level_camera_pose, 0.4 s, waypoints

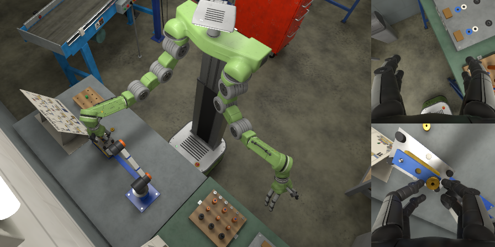R -443 1316 660, 0 100 0, 99 0 -12, 33, tips 18 -25 147, 18 24 147, -18 24 147, -18 -24 147. L 524 1244 298, 23 87 -44, -92 5 -38, 126, tips 18 74 147, 18 -74 147, -18 -74 147, -18 74 147. Base. Camera 1505, 3 86 51, 100 -4 0
R389829415500600500599500488033t500500500i500500500m500500500r500500500 L631811324523587456408505462126t500500500i500500500m500500500r500500500 B500500500

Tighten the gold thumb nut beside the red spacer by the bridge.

R393829416500600500567500574033 L631811325
